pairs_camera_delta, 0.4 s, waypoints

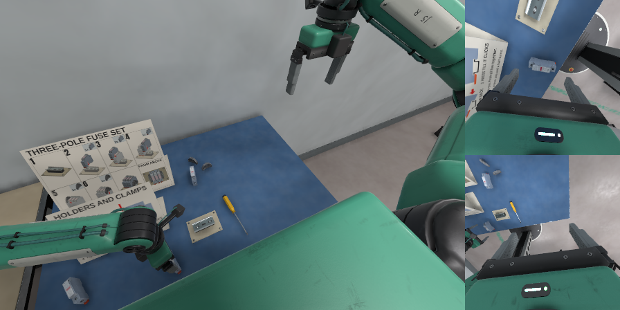R 193 -177 453, 0 64 77, 92 -31 26, 110. L -200 289 545, 0 64 77, 63 59 -50, 98. Base. Camera 725, 0 -64 -77

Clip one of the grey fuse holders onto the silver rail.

R: position x=+0 y=+0 z=+0 rotation rx=+0.0 ry=+0.0 rz=+0.0 | L: position x=+2 y=+23 z=+15 rotation rx=+0.0 ry=+0.8 rz=+1.0 | base forward=+0 left=+0 turn_left=+0.0
